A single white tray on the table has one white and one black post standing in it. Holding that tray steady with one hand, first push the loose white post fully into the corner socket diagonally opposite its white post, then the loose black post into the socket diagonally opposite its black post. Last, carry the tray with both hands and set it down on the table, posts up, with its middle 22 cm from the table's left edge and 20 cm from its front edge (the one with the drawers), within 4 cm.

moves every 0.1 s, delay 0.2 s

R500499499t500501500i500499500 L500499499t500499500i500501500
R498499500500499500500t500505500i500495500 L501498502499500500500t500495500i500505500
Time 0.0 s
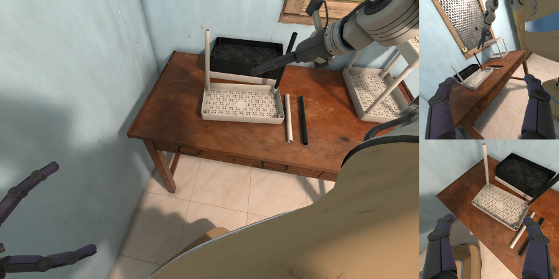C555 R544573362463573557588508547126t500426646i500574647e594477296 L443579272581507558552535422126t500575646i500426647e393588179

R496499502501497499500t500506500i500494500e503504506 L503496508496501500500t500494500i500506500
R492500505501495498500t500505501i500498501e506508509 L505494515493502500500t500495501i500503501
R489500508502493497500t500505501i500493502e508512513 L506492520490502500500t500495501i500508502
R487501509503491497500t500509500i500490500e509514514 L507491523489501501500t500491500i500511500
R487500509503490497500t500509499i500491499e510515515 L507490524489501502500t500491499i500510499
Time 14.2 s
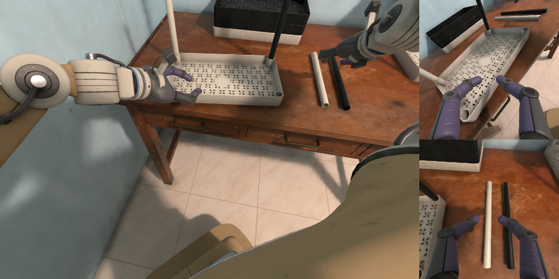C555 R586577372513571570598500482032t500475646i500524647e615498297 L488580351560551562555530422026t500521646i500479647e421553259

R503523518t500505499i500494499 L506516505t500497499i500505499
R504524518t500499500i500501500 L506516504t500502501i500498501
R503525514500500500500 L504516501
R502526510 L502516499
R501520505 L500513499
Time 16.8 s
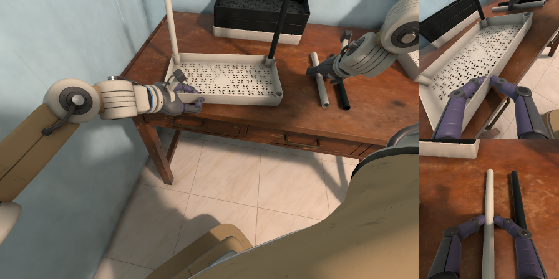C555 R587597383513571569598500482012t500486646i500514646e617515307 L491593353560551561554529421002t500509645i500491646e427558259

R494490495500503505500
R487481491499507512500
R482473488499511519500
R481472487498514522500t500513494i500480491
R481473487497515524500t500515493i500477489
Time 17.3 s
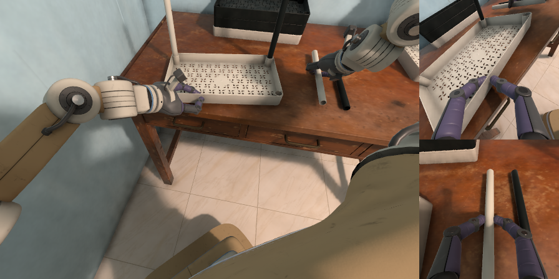C555 R583591380508573568595515473012t500486646i500514646e617511305 L491593353561551561554529421002t500509645i500491646e427558259

R481474488497516525500t500517492i500473487
R482475488496516525500t500519490i500470484
R483477488495516525500t500521489i500467481
R484478488494516524500t500523488i500466480
R484478489493516524500
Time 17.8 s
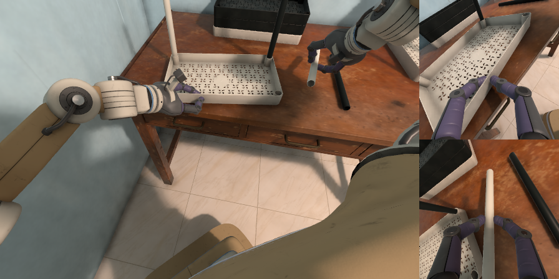C555 R573578374493578563569549447011t500486645i500514646e618505298 L491593353560551561554529421002t500509645i500491646e427558260

R484479490492516524500
R484479490491516523500
R484479489490516522500
R484479489489517521500
R484479490488517521500
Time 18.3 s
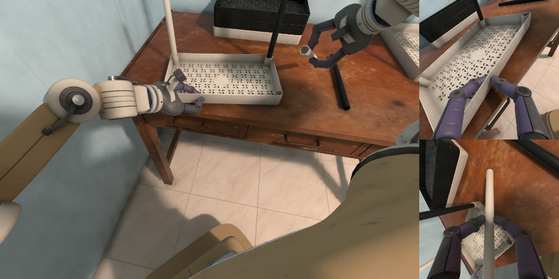C555 R565568368478580555527560424011t500487645i500514646e620503292 L491593353560551561554529421002t500509645i500491646e427558260

R484480490487517520500
R484481489486517520500
R483481489485517519500
R483482489484517518500
R482484488483518517500
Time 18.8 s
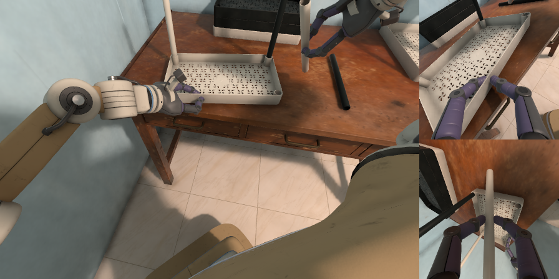C555 R556559363464582545481541411011t500487645i500514646e619502292 L491593353560551561554529421002t500509645i500491646e427558260

R481487487483518516500
R481491488484517515500
R485495490487514512500
R489498492491510509500
R494499494495506505500t500519491i500469483
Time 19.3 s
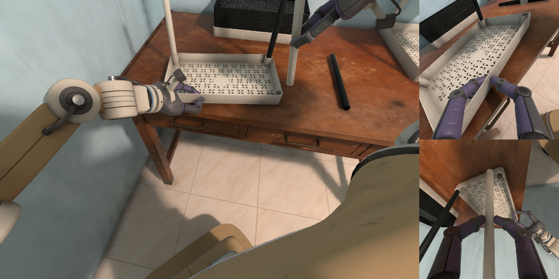C555 R547554357454582534448506415011t500487645i500514646e618502295 L491593353560551561554529421002t500509645i500491646e427558260

Rt500513494i500477489
Rt500509496i500484493
hold
R499500499
R499504502499500500500
R498508504
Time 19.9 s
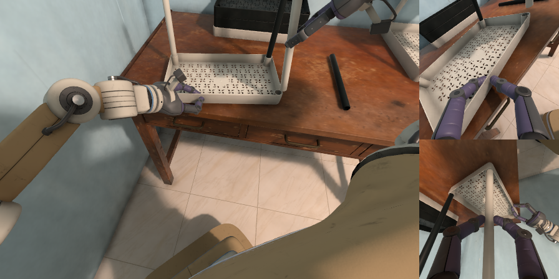C555 R545554356453582533443500418012t500485645i500514646e619503295 L491593353560551561554529421002t500509645i500491646e427558260

R498507504499500501500
R497505502
R497503500
R497502499
R499502499501500500500
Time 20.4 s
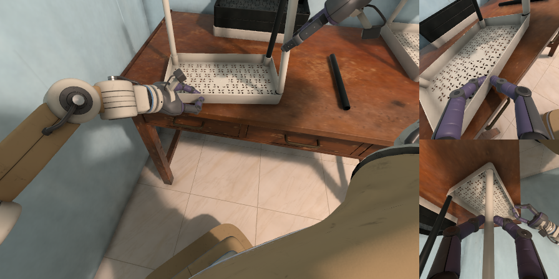C555 R544558358452582531443498418012t500485645i500514646e618505298 L491593353560551561554529421002t500509645i500491646e427558260

R501502499502500502500
R506502496503500504500t500512495i500482492
R509503492504500506500t500514494i500479490
R510502491506500507500t500513495i500481491
R509502491505500507500t500510496i500484493
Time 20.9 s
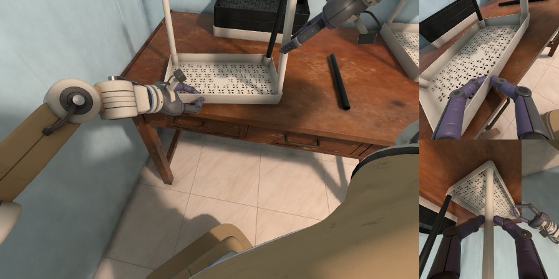C555 R545559358448579534443498418012t500485645i500514646e622511295 L491593353560551561554529421002t500509645i500491646e427558260

R506501493503500505500e508511485
hold
hold
hold
R501502498501500501500 L500498498
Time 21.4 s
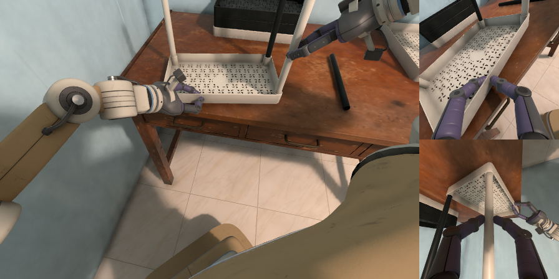C555 R548560356442572538443498418012t500485645i500514646e626515288 L491593353560551561554529421002t500509645i500491646e427558260

R502506497501500502500
R502507497
R500506498t500508497i500488495
Rt500503499i500496499
Rt500499500i500501500
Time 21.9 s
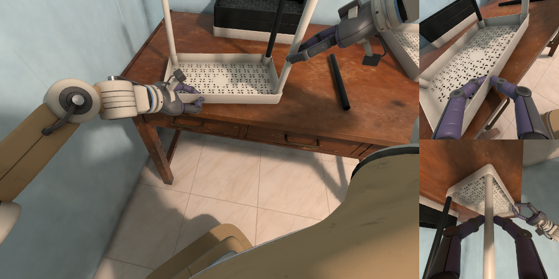C555 R548563355441570539443498418012t500485645i500514646e627516286 L491593353560551561554529421002t500509645i500491646e427558260

Rt500497500i500503500
Rt500495500i500505500
Rt500492500i500509500
hold
Rt500496500i500505500
